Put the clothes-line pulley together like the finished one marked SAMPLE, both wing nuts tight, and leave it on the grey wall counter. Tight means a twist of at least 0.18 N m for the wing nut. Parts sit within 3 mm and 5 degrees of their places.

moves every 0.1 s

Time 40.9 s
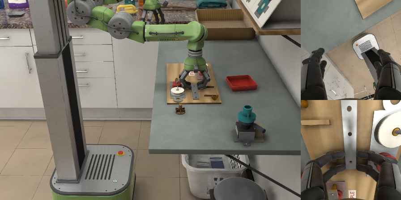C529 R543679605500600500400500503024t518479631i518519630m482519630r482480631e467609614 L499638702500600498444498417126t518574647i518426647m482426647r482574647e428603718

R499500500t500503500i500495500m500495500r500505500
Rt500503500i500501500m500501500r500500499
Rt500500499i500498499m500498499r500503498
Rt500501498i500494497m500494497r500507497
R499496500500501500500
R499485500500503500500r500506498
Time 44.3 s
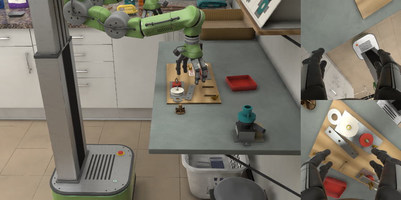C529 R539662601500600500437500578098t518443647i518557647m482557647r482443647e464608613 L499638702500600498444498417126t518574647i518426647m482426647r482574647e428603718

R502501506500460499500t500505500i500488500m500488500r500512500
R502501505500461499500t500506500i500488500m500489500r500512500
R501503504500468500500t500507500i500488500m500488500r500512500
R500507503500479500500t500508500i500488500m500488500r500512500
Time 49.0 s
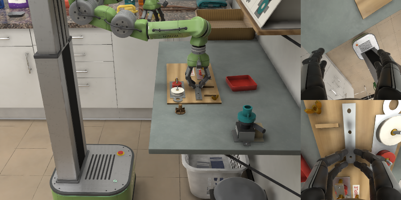C529 R547674604500600500400500503011t518488645i518514645m482514645r482485646e470607613 L499638702500600498444498417126t518574647i518426647m482426647r482574647e428603718

R502501501500497500500
R500501501i500494498m500494498r500507498
Ri500493498m500493498
Ri500492497m500492497r500508497
hold
Ri500493497m500493497
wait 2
Rt500499500i500496499m500496499r500504499
R499500500t500493501i500503500m500503500r500497500
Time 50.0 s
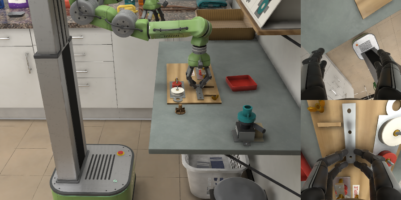C529 R547674604500600500400500502011t518487645i518514645m482514645r482485645e471607614 L499638702500600498444498417126t518574647i518426647m482426647r482574647e428603718

R499498500t500489502i500509501m500509501r500492501
R499495500i500510501m500510501r500491501
R499488499t500495501i500507501m500507501
R499481496
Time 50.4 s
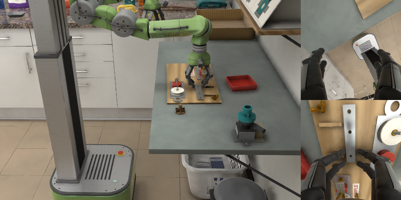C529 R547672604500600500400500502030t518477647i518523646m482523646r482477646e470606613 L499639702500600498444498417126t518574647i518426647m482426647r482574647e428603718

R499481486
R499485477500499500500
R499489476
R499492481
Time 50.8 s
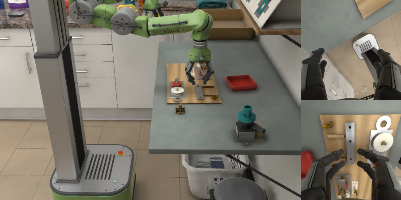C529 R547665596501600501400501501031t518476647i518524646m482524646r482476646e471603610 L499638702500600498444498417126t518574647i518426647m482426647r482574647e428603718

R499496489
hold
hold
hold
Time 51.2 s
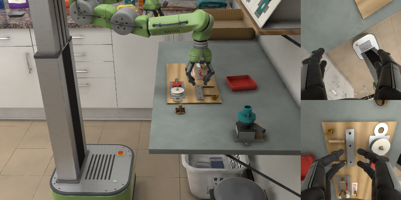C529 R547664593500600501400500501031t518476647i518524646m482524646r482476646e471603609 L499638702500600498444498417126t518574647i518426647m482426647r482574647e428603718

hold
hold
Rt500494502i500506502m500506502r500494502
Rt500478504i500522504m500522504r500478504
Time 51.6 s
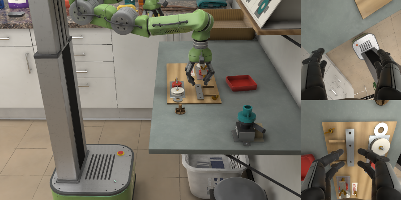C529 R547664593500600500400500501039t518472648i518527648m482527648r482473648e471603609 L499638702500600498444498417126t518574647i518426647m482426647r482574647e428603718

Rt500462503i500538503m500538503r500462503
Rt500460498i500541498m500541498r500459498
Rt500473496i500529496m500529496r500471496
Rt500487496
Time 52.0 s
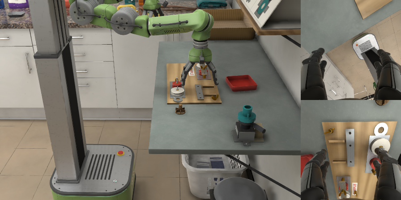C529 R547664593500600500400500501126t518429648i518571648m482571648r482429648e471603609 L499638702500600498444498417126t518574647i518426647m482426647r482574647e428603718

Rt500495498
Ri500502499
Rt500502500i500500499m500500499r500500499
R499503500t500512500i500494500m500494500r500506500
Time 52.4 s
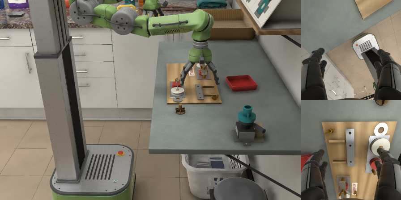C529 R547664593500600500400500501126t518428647i518573647m482573647r482427647e471603609 L499638702500600498444498417126t518574647i518426647m482426647r482574647e428603718

R499508501499501500500t500513500i500488500m500489500r500511500
R499509501t500510500i500489500m500489500r500511500
R499508500500500500500t500506499i500490499m500490499r500510499
R499506500t500505499i500489499m500490499r500510499
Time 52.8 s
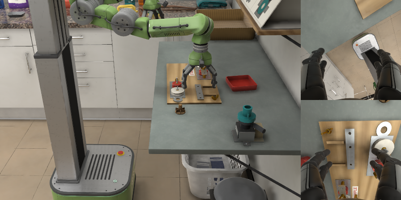C529 R547668593500600500400500502100t518442647i518558647m482558647r482442647e471604609 L499638702500600498444498417126t518574647i518426647m482426647r482574647e428603718

Rt500505500i500489500m500489500r500511500
Rt500505500i500488500m500488500r500512500
Rt500507500i500487494m500488496r500512496
Rt500508500i500488491m500488492r500512492
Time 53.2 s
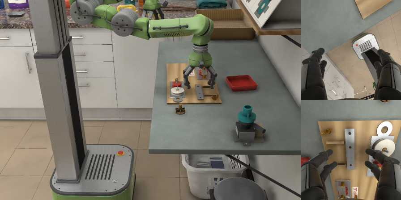C529 R547669593500600500400500502076t518449646i518541643m482543644r482457644e471604609 L499638702500600498444498417126t518574647i518426647m482426647r482574647e428603718

Rt500508500i500488486m500488486r500513486
Rt500508496i500489489m500488488r500512488
Rt500509492i500490493m500489492r500510492
Rt500509489i500497498m500497497r500503497
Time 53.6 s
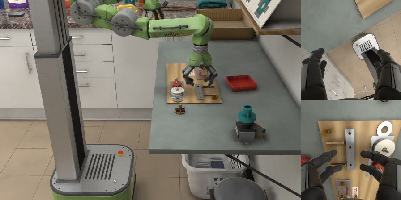C529 R547669593500600500400500502051t518461640i518528631m482528631r482472631e471604609 L499638702500600498444498417126t518574647i518426647m482426647r482574647e428603718

Rt500512488i500497499m500497499r500503499
Rt500510492i500498500m500498500r500502500
Rt500506497i500499500m500499500r500501500
Rt500497503i500495499m500495499r500505499
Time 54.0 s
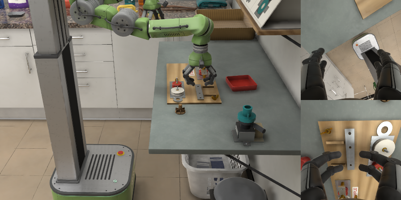C529 R547669593500600500400500502038t518472631i518526630m482526631r482473631e471604609 L499638702500600498444498417126t518574647i518426647m482426647r482574647e428603718

R499501500t500502499i500499500m500499500r500501500
R499508500t500503498
R500514500
R499516500
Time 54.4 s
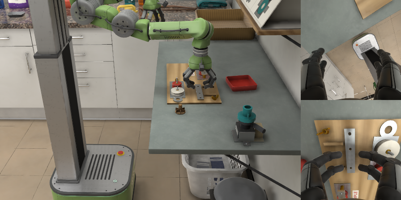C529 R547673593500600500400500502035t518474630i518525630m482525631r482475630e472606609 L499638702500600498444498417126t518574647i518426647m482426647r482574647e428603718

R499514500
R499513501
R499511501
R499506500
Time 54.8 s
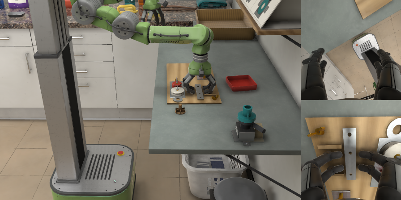C529 R547679593500600500400500502035t518474630i518525630m482525631r482475630e472608609 L499638702500600498444498417126t518574647i518426647m482426647r482574647e428603718

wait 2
Rm500499500
Rt500504500i500495500m500495500r500505500
hold
Rt500504500i500495500m500495500r500505500
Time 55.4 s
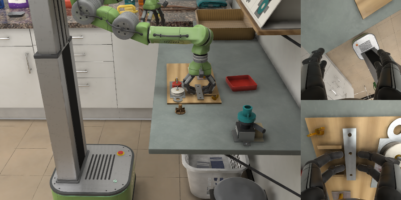C529 R547679593500600500400500502029t518477630i518522630m482522631r482478630e472608609 L499638702500600498444498417126t518574647i518426647m482426647r482574647e428603718

Rt500503500i500495500m500495500r500505500
Rt500503500i500495500m500495500r500505500
Rt500503500i500495500m500499500r500499500
Rt500499499i500499499m500499499r500501499
Rt500501499i500496498m500495498r500505498
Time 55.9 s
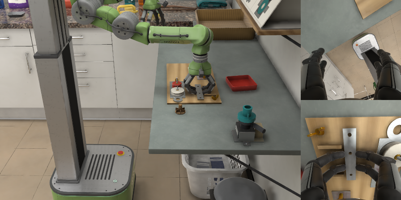C529 R547679593500600500400500502023t518479630i518518631m482519631r482480631e472608609 L499638702500600498444498417126t518574647i518426647m482426647r482574647e428603718

Rt500503498i500493496m500492496r500509496
Rr500509496
Ri500495498m500495498r500507497
Rt500502500i500496499r500506498
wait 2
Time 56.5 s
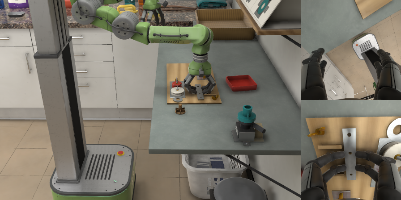C529 R547678593500600500400500502021t518480630i518517630m482517630r482481630e472608609 L499638702500600498444498417126t518574647i518426647m482426647r482574647e428603718

R499498500t500501499e501496500
R499496500e501496500
R499494500i500496498e501496500 Le501501500
R499491501t500502499i500495498m500495498r500507497
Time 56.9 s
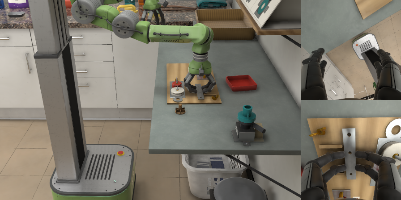C529 R547677593500600500400500502020t518480630i518517630m482517630r482481631e472606609 L499638702500600498444499417126t518574647i518426647m482426647r482574647e428603718

R499489501t500503499i500495497m500494497r500508496
R498489501
R499489500
R499491500i500494497
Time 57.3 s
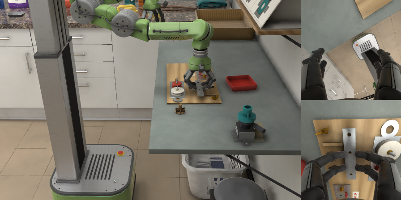C529 R547673593500600500400500502020t518480630i518517630m482517630r482481631e471605609 L499638702500600498444498417126t518574647i518426647m482426647r482574647e428603718

hold
hold
hold
hold
R495489502500510500500
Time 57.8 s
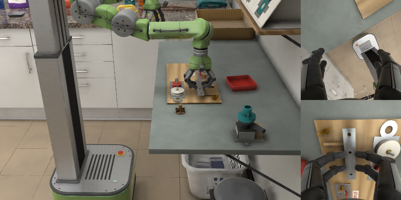C529 R547672593500600500400500502020t518480630i518517630m482517630r482481631e472605609 L499638702500600498444498417126t518574647i518426647m482426647r482574647e428603718

R491480503500521500500
R490480504500529500500
R490485504500534500500
R490490504500537501500
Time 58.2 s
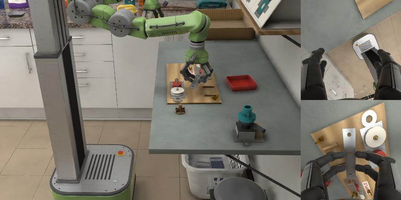C529 R543665594500600500409500541020t518480630i518517630m482517630r482481631e468606610 L499638702500600498444498417126t518574647i518426647m482426647r482574647e428603718

R491492503500538501500
R492494503500537500500
R493494503500537500500
R492495503500537501500
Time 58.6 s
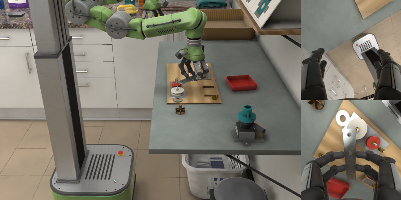C529 R540663596500600500446500584020t518480630i518517630m482517630r482481631e465608611 L499639702500600498444498417126t518574647i518426647m482426647r482574647e428603718

R492495503500537500500
R492496503500537500500
R492498503500537500500
R493498503500537500500
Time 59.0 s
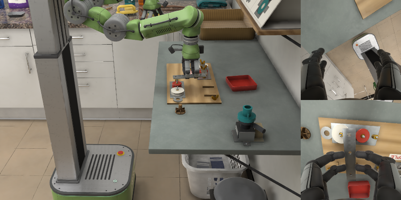C529 R537661597500600500500500600020t518480630i518517630m482517630r482481631e462611612 L499638702500600498444498417126t518574647i518426647m482426647r482574647e428603718

R493497503500537500500
R493498502500537500500
R493499502501537500500
R493499503501537500500
